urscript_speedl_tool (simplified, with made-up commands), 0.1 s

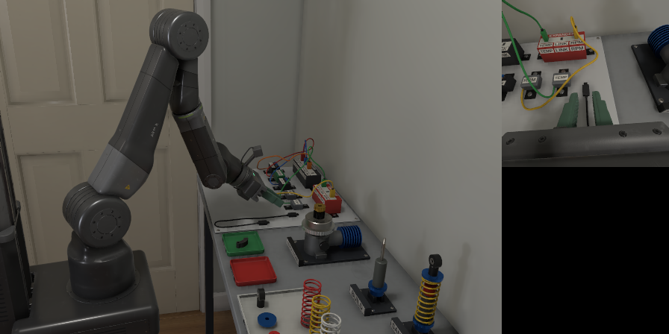R 91 621 1246, 78 60 17, 21 0 -98, 21. Base. Camera 1503, 1 39 92, 100 -2 0

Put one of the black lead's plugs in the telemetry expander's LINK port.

speedl(in_tool([-0.007, 0.001, 0.061, 0.00, 0.00, 0.00]), a=5)
rq_move(207)
set_base([0.000, 0.000, 0.00])
